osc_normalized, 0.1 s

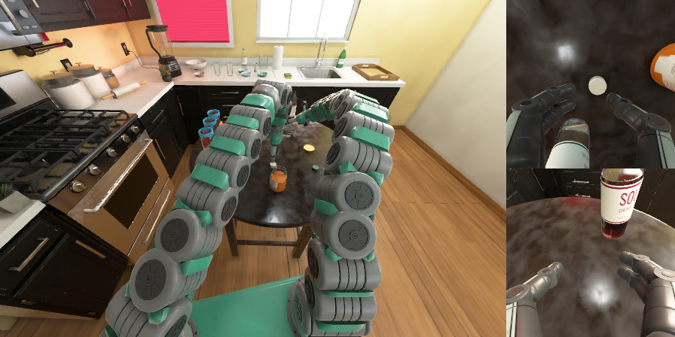R 880 -438 84, 75 17 -64, 16 -98 -7, 76, tips 0 -47 146, 12 46 147, -12 46 147. L 631 -244 60, 0 0 -100, -89 45 0, 43, tips 0 31 146, 12 -29 147, -12 -29 147. Camera 30 -17 590, 70 -14 -70, -20 -98 0

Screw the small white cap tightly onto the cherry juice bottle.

[0.068, -0.056, 0.006, 0.009, -0.078, 0.025, -0.28, 0.000, -0.006, 0.000, 0.000, 0.000, 0.000, 0.000, 0.006, 0.000, 0.000, -0.001, 0.000, 0.000, 0.000, 0.000, 0.32, 0.000, 0.000, 0.000, 0.000, 0.000, 0.000, 0.000, 0.000, 0.000]
